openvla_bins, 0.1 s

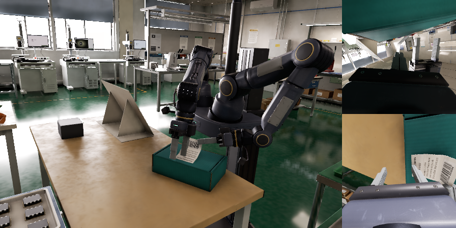R 27 143 866, -16 98 8, 50 1 87, 70. L 117 107 943, -95 12 27, -28 -5 -96, 0. Base. Camera 1290, 4 -96 -28

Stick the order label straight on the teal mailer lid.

128 132 129 128 128 128 161 129 128 128 128 131 129 0 128 128 128
